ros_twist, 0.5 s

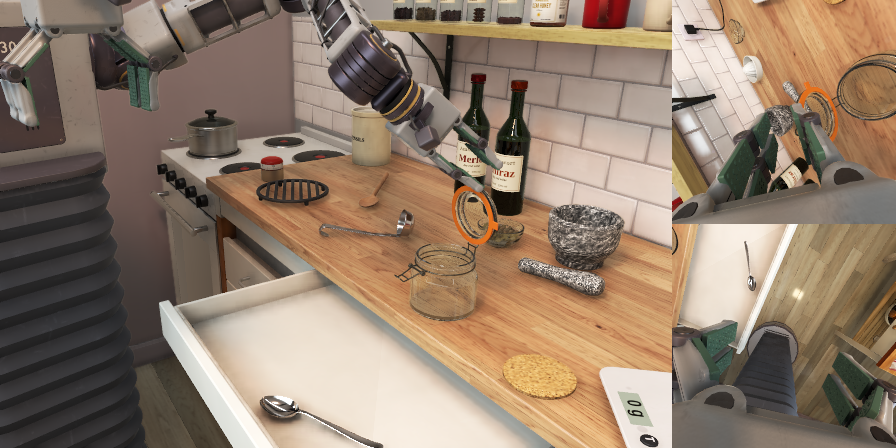R 508 19 1308, 0 0 -100, 0 -100 0, 112. L 658 518 1187, 37 67 -64, -30 -57 -76, 30. Camera 1140 -193 1421, -70 62 -36, 67 75 0

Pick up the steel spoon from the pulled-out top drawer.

right_twist: {linear: {x: 0.000, y: 0.000, z: 0.000}, angular: {x: 0.00, y: 0.00, z: 0.00}}
right_gripper: {position: 0.112}
left_twist: {linear: {x: 0.021, y: 0.083, z: -0.010}, angular: {x: -0.09, y: 0.05, z: 0.00}}
left_gripper: {position: 0.030}
